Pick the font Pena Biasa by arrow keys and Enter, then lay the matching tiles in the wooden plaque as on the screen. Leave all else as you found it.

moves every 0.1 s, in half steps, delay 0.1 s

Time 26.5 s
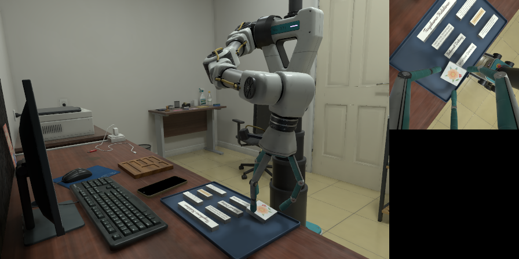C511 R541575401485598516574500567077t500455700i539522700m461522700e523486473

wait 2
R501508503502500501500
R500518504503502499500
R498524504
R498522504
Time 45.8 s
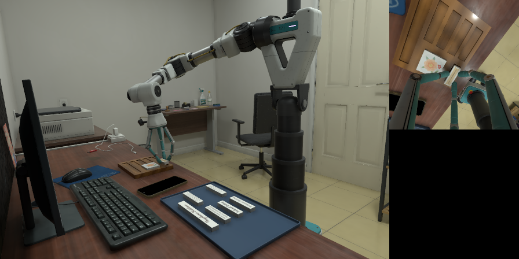C511 R464578510512599502581489557024t500480700i515509699m485509699e479476590

R500502500497500505500
R504502502497500512500
R508504502496502518500
R510504502496502518500
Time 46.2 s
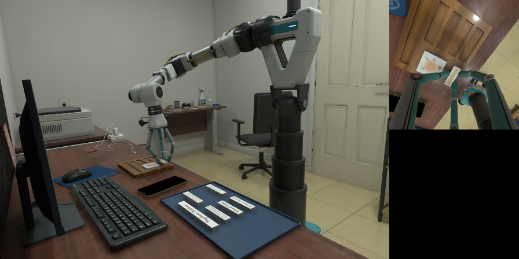C511 R463579510507600500582494557024t500480700i515509699m485509699e480475591

R509504500496500514500
R506500501
hold
hold
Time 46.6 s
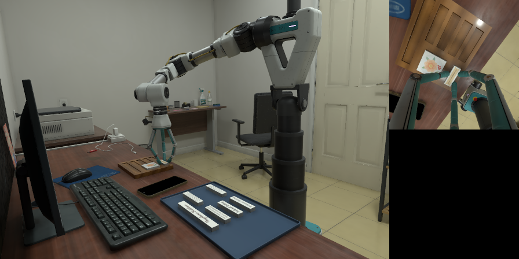C511 R464579510501600499582500557024t500480700i515509699m485509699e480475593

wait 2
Rt500503499i499498500m500498500
R503498499t500501500i500501500m500501500
Rt500499500i501500500m499501500
Rt500498500i502501500m498501500
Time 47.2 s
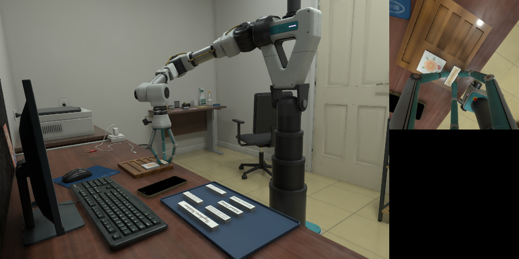C511 R464579510501600499582500557026t500479700i515510699m485511699e480475593

Rt500497500i503501500m497500500
Rt500497500m497500500
Ri503501500
Rt500498500
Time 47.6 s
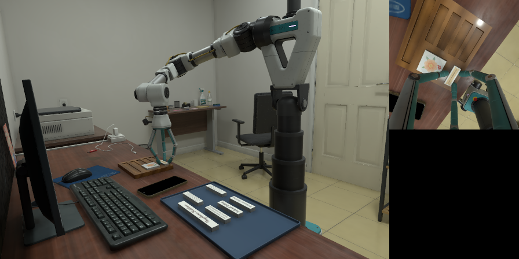C511 R464579510501600499582500557032t500476699i519511699m481511699e480475593

Ri501500500
R502494501
R502490501
R502486501t500501500i501500500m500501500
R504476495m499501500
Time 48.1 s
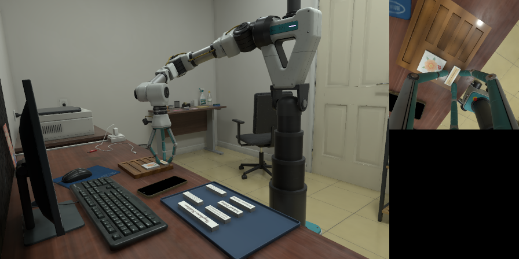C511 R464578511501600499582500557033t500476699i519511699m481511699e480474593

R508462488
R518452466
R532450436m499500500
R546460407i501501500
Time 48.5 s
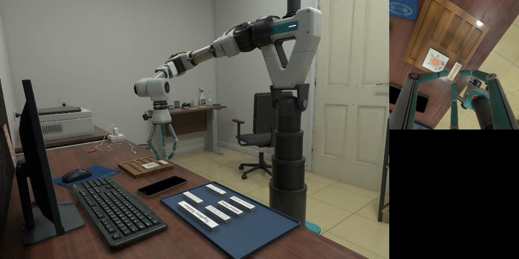C511 R466572506501600498582500557033t500476699i520511699m480512699e479474591

R554474388e473524410
R558484379e476530396
R560492376502502501500
R560496376
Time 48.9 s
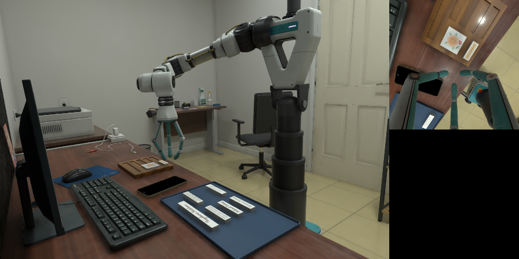C511 R475569486501600499582500557034t500476699i521512699m480512699e475479574

R561498378
R561498378
R561496378
R560498376499500502500
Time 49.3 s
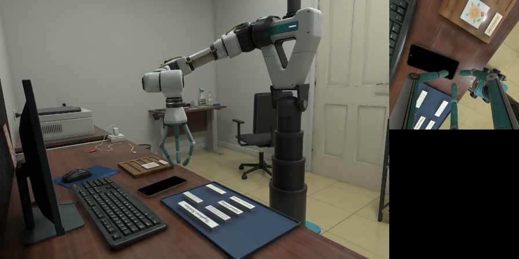C511 R484569465501600500583499556034t500476699i521512699m480512699e474485552

R560498376
R562498377
R559496377
R561498378499500502500
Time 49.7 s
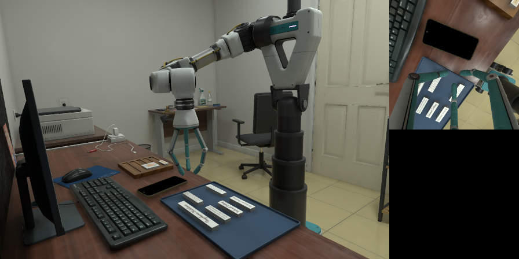C511 R494569443501600500583500556034t500476699i521512699m480512699e478488530

R561498378
R561500378
R558500379499500502500
R555506387
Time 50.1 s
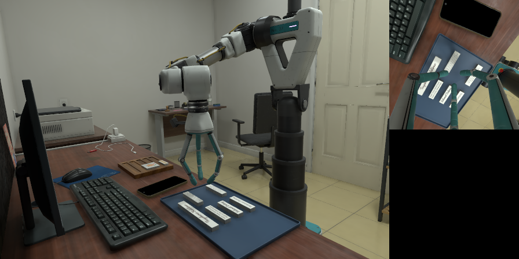C511 R504569422500600500583500556034t500476699i521512699m480512699e487488509

R550514397
R540522419
R529530443
R517532468
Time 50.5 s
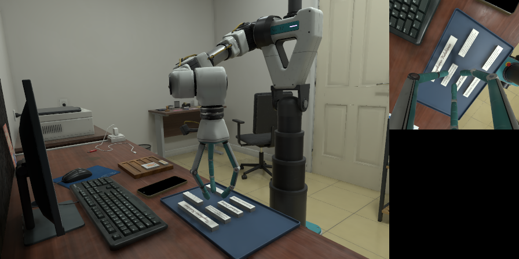C511 R511573406500600501583499556034t500476699i521512699m480512699e498488494

R509528486
R503518497
R504510500
hold
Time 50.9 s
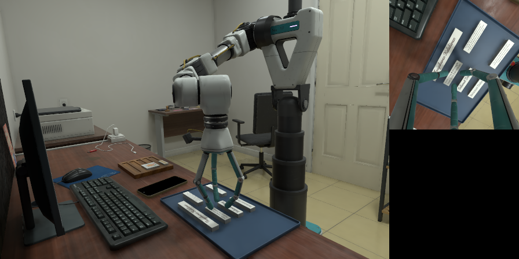C511 R512577405500600500583500556034t500476699i521512699m480512699e500490492

hold
R502500501
hold
hold
hold
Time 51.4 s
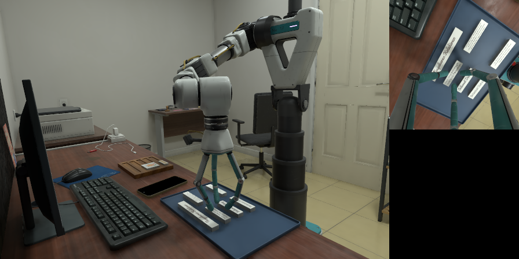C511 R512577405500600500583500556034t500476699i521512699m480512699e500490493

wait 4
R504508502t500499500i501501500m499501500
R504516500
R504524500t500499500
R503520499
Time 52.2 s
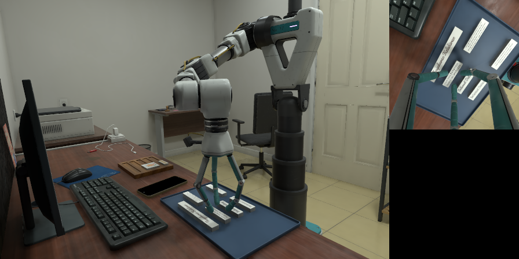C511 R512580405500600500583500556037t500475699i521513699m479513699e501491492

R502516501
R500508500
R502504501
hold
